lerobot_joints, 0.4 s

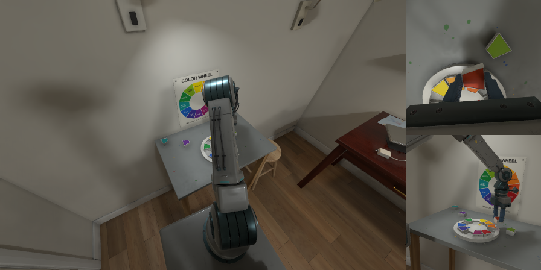R joints 16 50 -23 87 24 47 -17, 564 -297 73, 1 0 -100, -51 -86 0, 40. Torso joints 538. Base. Camera -3 118 750, 63 -28 -72, -40 -92 0
{"j1.pos": 15.9, "j2.pos": 50.0, "j3.pos": -22.6, "j4.pos": 86.8, "j5.pos": 24.0, "j6.pos": 47.3, "j7.pos": -16.9, "grip.pos": 36, "t1.pos": 537.6, "forward.pos": 0.0, "left.pos": 0.0, "turn_left.pos": 0.0}

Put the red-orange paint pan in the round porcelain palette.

{"j1.pos": 23.7, "j2.pos": 43.2, "j3.pos": -13.5, "j4.pos": 100.6, "j5.pos": 15.7, "j6.pos": 37.9, "j7.pos": -49.5, "grip.pos": 31, "t1.pos": 537.6, "forward.pos": -0.1, "left.pos": 0.0, "turn_left.pos": 0.0}
